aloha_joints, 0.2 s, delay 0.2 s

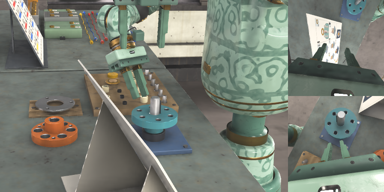R joints 61 14 -75 94 -123 89 97, 355 78 81, -29 47 -83, 79 61 7, 25. L joints 107 73 -85 104 150 -130 -8, 411 384 303, -1 -9 -100, -100 -1 1, 59. Torso joints 398. Base. Camera 565 1196 515, -18 -91 -36, -98 18 4
[1.871, 1.266, -1.479, 1.823, 2.616, -2.264, -0.138, 0.54, 1.065, 0.244, -1.311, 1.644, -2.147, 1.546, 1.693, 0.23, 0.398, 0.000, 0.000, 0.000]

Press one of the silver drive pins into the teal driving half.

[1.871, 1.266, -1.479, 1.823, 2.616, -2.264, -0.138, 0.54, 1.191, 0.345, -1.518, 1.941, -2.311, 1.604, 1.570, 0.23, 0.398, 0.000, 0.000, 0.000]
